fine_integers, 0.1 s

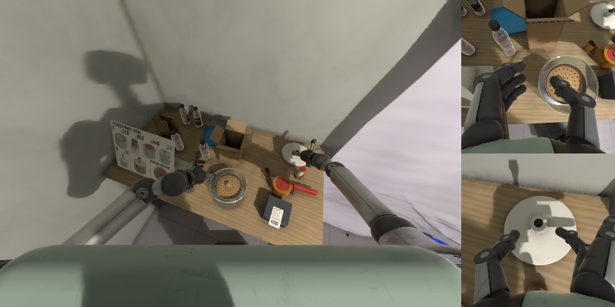R 680 -436 81, 73 -5 -69, -7 -100 -1, 60, tips 0 -41 145, 23 102 130, 0 37 147, -23 98 134. L 470 108 243, 63 -28 -73, -42 -91 -2, 40, tips 0 29 145, 23 -28 146, 0 -28 146, -23 -28 147. Base. Head 0 54. Camera 127 -1 850, 58 0 -82, 0 -100 0
68034,-43564,8085,28651,-1125,12374,6022,0,-4061,14471,2303,10192,12986,0,3731,14678,-2303,9757,13355,46956,10826,24258,27230,-6173,10917,3984,0,2906,14499,2303,-2775,14647,0,-2848,14646,-2303,-2781,14667,0,0,0,5,9508

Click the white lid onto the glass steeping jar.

68020,-43580,8084,28651,-1124,12370,6028,0,-3996,14487,2303,10345,12917,0,3773,14681,-2303,9898,13203,46950,10836,24250,27231,-6170,10915,4033,0,2947,14507,2303,-2808,14653,0,-2884,14679,-2303,-2811,14674,13,8,2,5,9506
